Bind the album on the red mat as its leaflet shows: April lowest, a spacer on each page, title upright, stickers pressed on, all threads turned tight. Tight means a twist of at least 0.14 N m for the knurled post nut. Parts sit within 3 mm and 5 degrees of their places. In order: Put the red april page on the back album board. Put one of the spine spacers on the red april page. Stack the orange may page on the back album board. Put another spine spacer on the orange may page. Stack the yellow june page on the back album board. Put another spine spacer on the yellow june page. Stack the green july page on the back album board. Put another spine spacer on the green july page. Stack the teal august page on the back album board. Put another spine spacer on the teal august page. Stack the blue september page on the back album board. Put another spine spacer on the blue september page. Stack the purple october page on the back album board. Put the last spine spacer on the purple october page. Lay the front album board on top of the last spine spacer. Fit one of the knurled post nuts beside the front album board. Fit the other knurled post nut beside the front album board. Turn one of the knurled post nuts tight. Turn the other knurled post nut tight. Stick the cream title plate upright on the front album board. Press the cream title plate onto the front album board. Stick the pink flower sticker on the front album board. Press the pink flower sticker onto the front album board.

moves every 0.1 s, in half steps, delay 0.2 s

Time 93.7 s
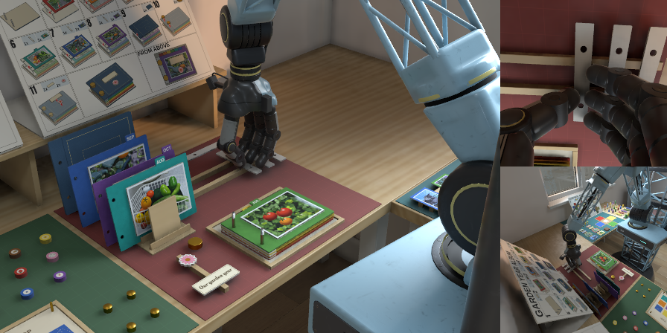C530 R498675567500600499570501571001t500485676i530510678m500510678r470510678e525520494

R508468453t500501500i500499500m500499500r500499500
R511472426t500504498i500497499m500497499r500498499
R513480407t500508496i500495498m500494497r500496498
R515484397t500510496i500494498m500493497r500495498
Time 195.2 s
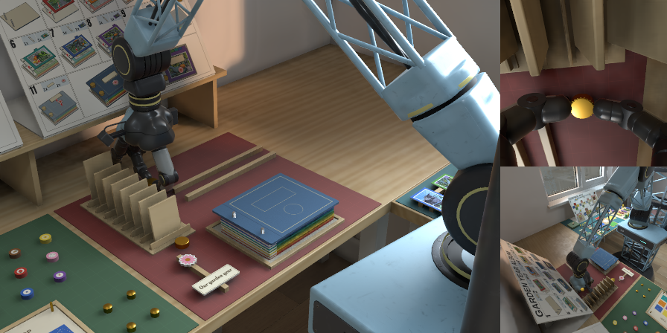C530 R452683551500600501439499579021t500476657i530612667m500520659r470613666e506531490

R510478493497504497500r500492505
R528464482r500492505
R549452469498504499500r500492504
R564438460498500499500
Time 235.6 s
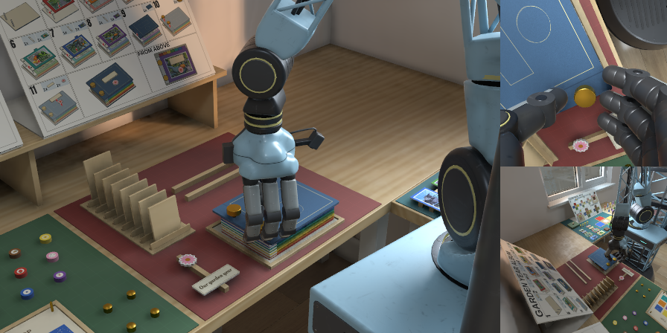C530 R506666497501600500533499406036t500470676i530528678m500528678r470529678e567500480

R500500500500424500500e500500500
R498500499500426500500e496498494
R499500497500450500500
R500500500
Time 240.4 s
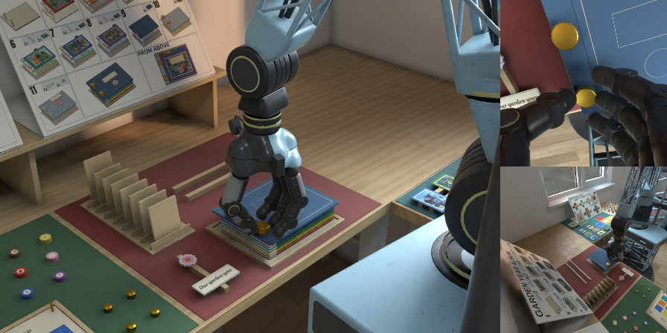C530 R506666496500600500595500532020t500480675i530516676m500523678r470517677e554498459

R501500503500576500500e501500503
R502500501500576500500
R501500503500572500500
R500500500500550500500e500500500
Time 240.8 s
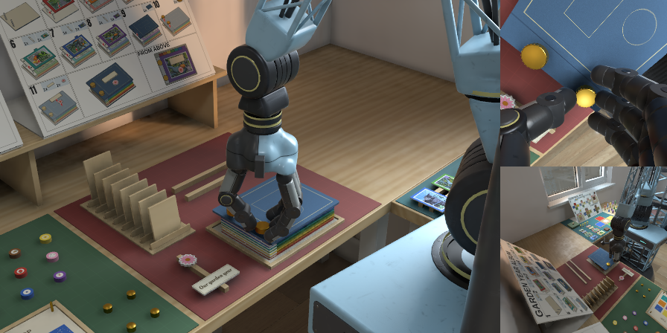C530 R506666496500600500599500486020t500480675i530516676m500523678r470517677e553498459

hold
hold
R500498500500500500500
hold
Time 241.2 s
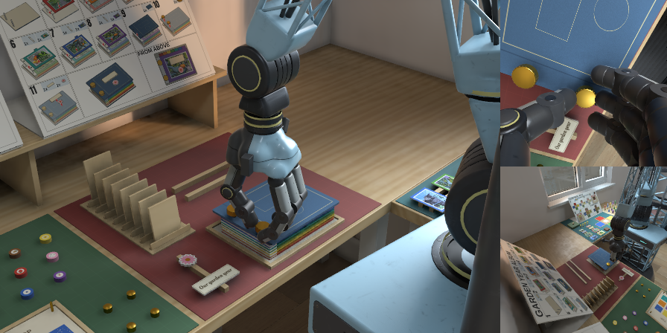C530 R506666496500600500591500458020t500480675i530516676m500523678r470517677e553498459

hold
R500500500500496500500t500503499m500495498
R500500500500492500500t500501500m500499500
R500500500500490500500t500499500i500501500m500501500r500501500
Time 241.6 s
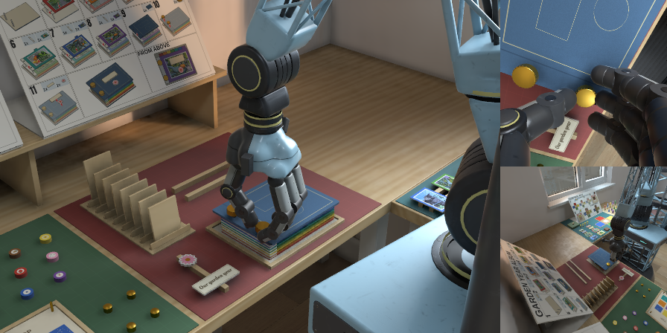C530 R506666496500600500591500459020t500480675i530516676m500523678r470517677e554498459

R500500500500484500500
R500500500501456498500t500499500i500502500m500501500r500502500
R501500498501426498500t500498500i500502500r500502500
R501500498500408500500t500495500i500505500m500504500r500505500
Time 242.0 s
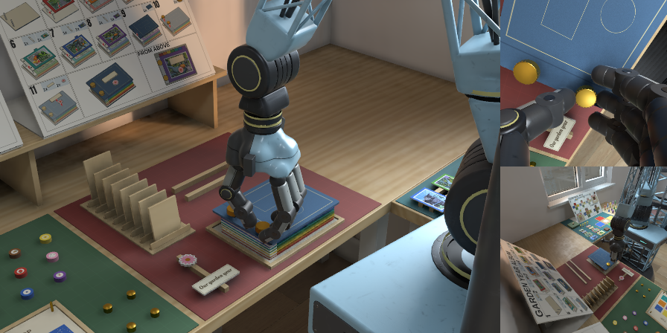C530 R506666496500600500595500468023t500479675i530517676m500525678r470517677e554498459

R501500498500404500500t500491500i500509501m500506500r500508501
R501500498500404500500i500509501m500505499r500508501
R499500497498404499500m500501499r500506501
R501500498498404499500i500504501m500499500
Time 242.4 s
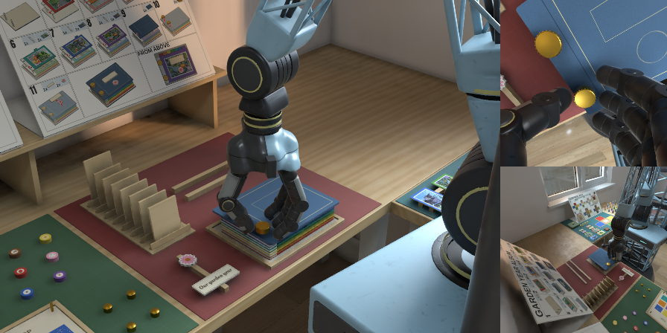C530 R506666496501600500592499538035t500472675i530525677m500530678r470525677e555498461

R500500500500404500500r500502500
R503500499500406500500
R503498499500408500500r500501500
R503500499500410500500
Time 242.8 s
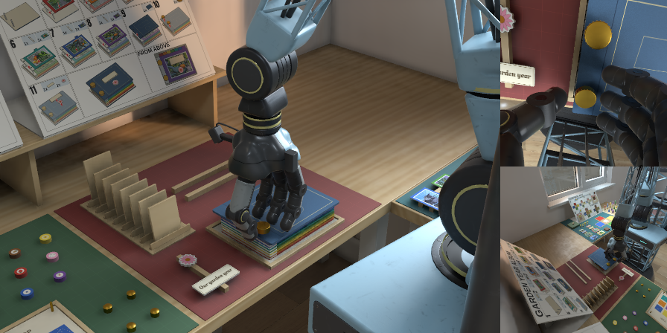C530 R506666496501600500548499588036t500469675i530528678m500529678r470528678e556498463

R502500501500410500500
R502500501498410499500
R502500501498408499500
R502500501500408500500
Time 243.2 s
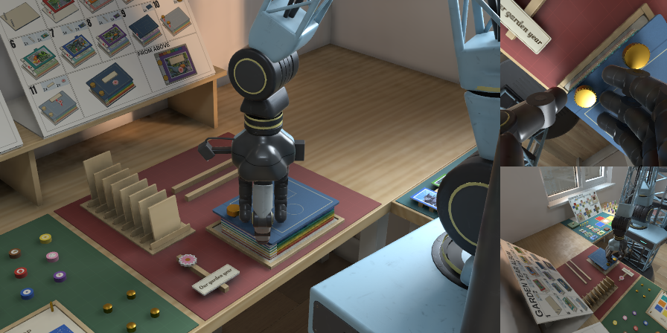C530 R506666496501600500494500600036t500469675i530528678m500529678r470528678e558498464

R502500501499410502500
R500498500500410500500
R502500501500410500500
R500500500500408500500
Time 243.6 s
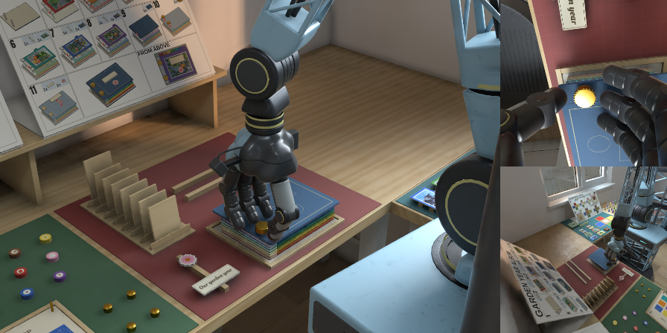C530 R507666496500600500435500576036t500469675i530528678m500529678r470528678e559498466

R501500503498406499500
R501500503500404500500
R501500503500404500500
R502500501500404500500
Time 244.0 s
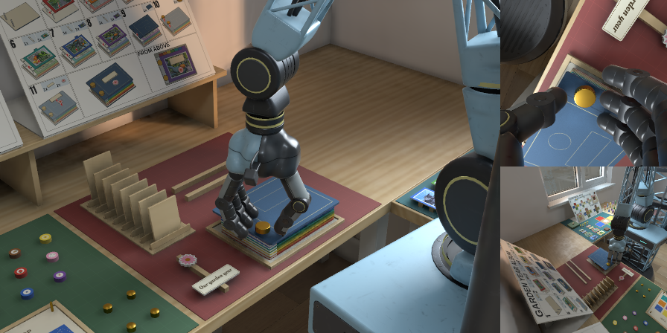C530 R507666496501600500402501520036t500469675i530528678m500529678r470528678e561498468

R499500502500406500500
R499500502500406500500e514504524
R499500502500404500500
R499500502500404500500
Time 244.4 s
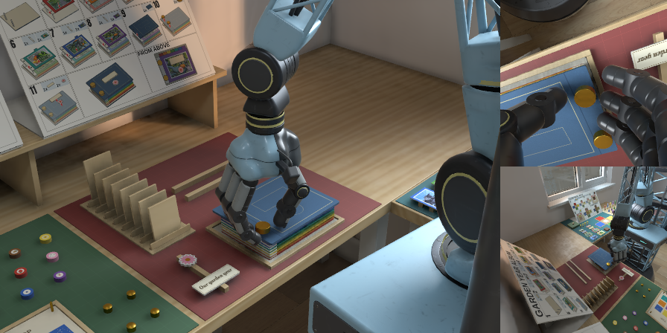C530 R507666496500600500415500447036t500469675i530528678m500529678r470528678e563499472

R497500501500404500500
R497500501500404500500
R499500502500404500500
R500500500500410500500e509502515
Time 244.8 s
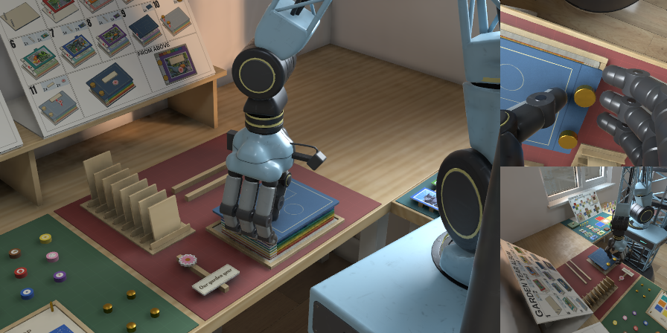C530 R506666497500600500468500405036t500469675i530528678m500529678r470528678e566500477

R498500499500416500500e506502507
R498500499500422500500e499500502
R498500499500424500500e502500501
R500498500500424500500e501500503
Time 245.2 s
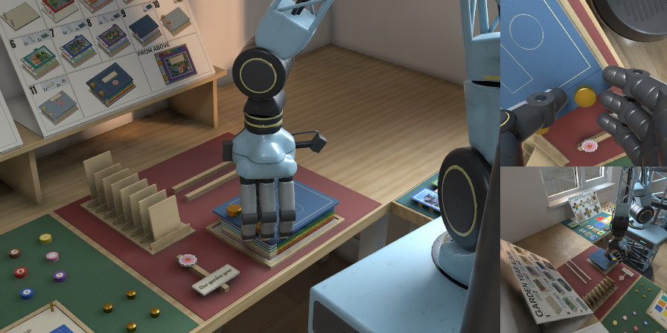C530 R506666497501600500528500404036t500469675i530528678m500529678r470528678e567500479

R500500500500424500500e501500503
R500500500500424500500e498500499
R499500497500428500500e498500499
R499498497500454500500
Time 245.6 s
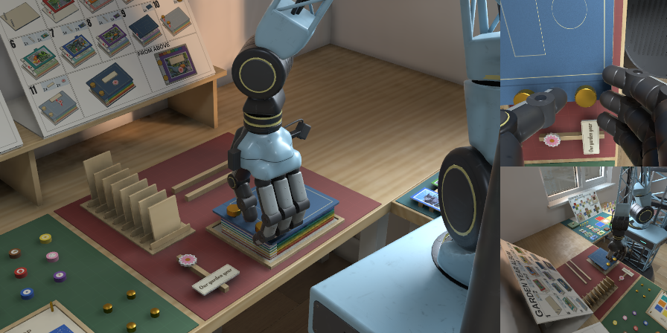C530 R506666497501600500573499432036t500469675i530528678m500529678r470528678e567500480

R500500500500482500500
hold
R500500500
hold
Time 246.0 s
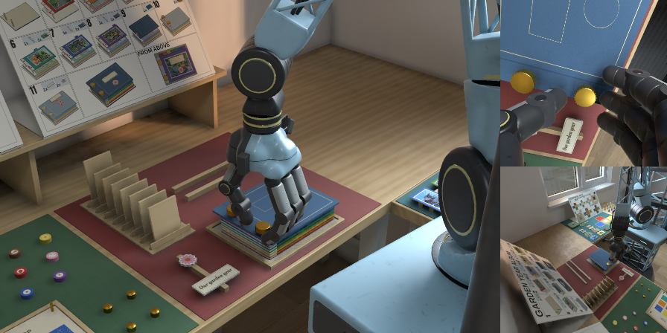C530 R506666496501600500586499449036t500469675i530528678m500529678r470528678e567500480

R500500500500502500500t500502500i500497500m500496499r500497500
R500500500500506500500t500506500i500493500m500493499r500494500
R500500500500510500500t500509500i500490500m500490500r500491500
R500500500500510500500t500509500i500495500m500496500r500496500
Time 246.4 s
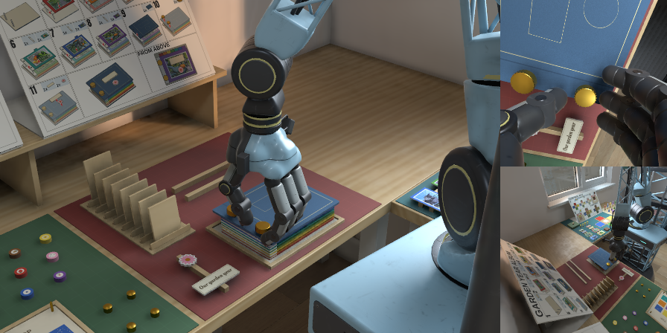C530 R506666496501600500585499447032t500471675i530526678m500526678r470526678e567500480

R500500500500526500500t500504500i500495500m500502500r500496500
R501500503500554500500t500504500r500496500
R502500501500576500500t500501500i500499500m500496500r500499500
R502500501500586500500t500504498i500498499m500494499r500499499
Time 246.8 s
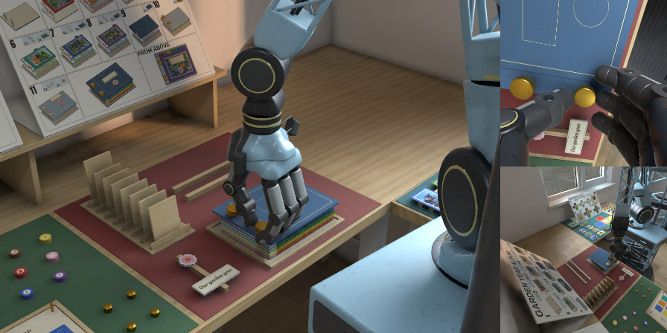C530 R506666496501600500572499431024t500478675i530519678m500525678r470520678e566500478

R502500501500586500500t500506498i500497499m500493499r500498499
R502500501500586500500t500506497
R502500501500586500500t500507498i500497499m500493498
R503498499500586500500r500498500
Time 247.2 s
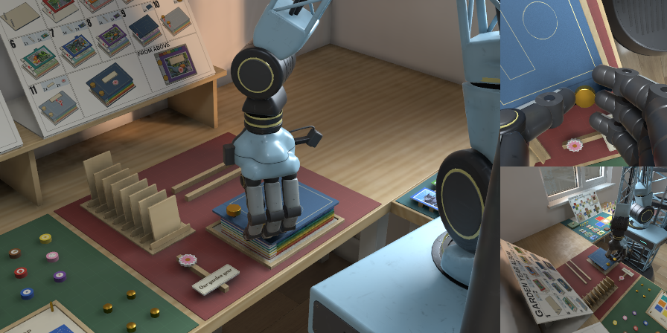C530 R506666497500600500520500402021t500479675i530516677m500523678r470518677e564499475

R501498498500586500500
R501500498500586500500m500492498
R501500498500586500500i500499500
R503500499500586500500r500499500
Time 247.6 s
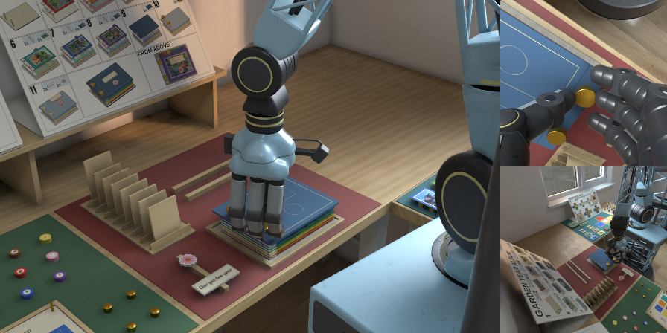C530 R507666497500600500460500408020t500480675i530515677m500523678r470516677e562499471

R501500498500586500500
R500500500500586500500m500491498
R500500500500586500500
R501500498500586500500
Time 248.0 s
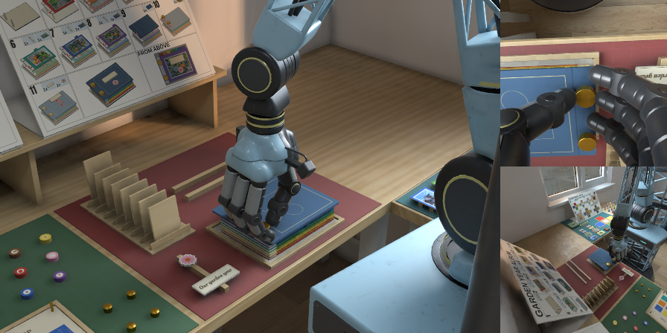C530 R507666496500600500415500447020t500480675i530514677m500523679r470515677e561498468

R501500498500584500500
R501500498500586500500
R500500500500586500500
R500500500500586500500
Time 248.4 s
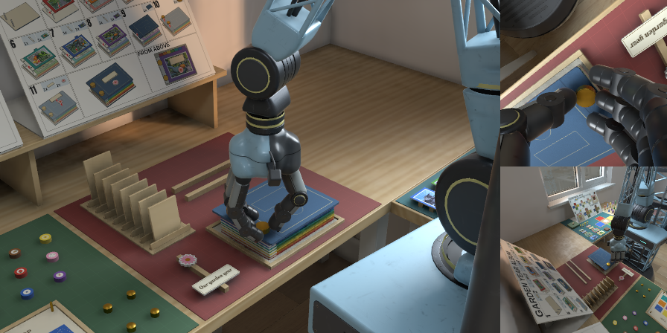C530 R507666496500600500400500505020t500480675i530514677m500523679r470515677e559498466

R500500500500586500500
R499500497500586500500
R498500499500586500500
R500500500500586500500
